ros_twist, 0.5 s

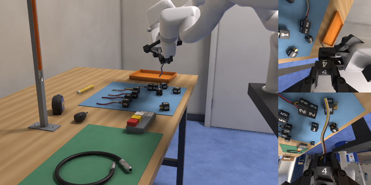R 617 -167 160, -29 61 -74, -90 -44 -1, 29. L 602 -127 186, 4 -76 -65, 29 -61 74, 27. Camera 538 1186 415, 14 -94 -30, -99 -15 0

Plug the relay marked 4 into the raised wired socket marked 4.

right_twist: {linear: {x: 0.007, y: -0.029, z: -0.021}, angular: {x: -0.06, y: 0.01, z: -0.04}}
right_gripper: {position: 0.000}
left_twist: {linear: {x: 0.008, y: 0.005, z: 0.019}, angular: {x: 0.01, y: -0.03, z: 0.02}}
left_gripper: {position: 0.000}
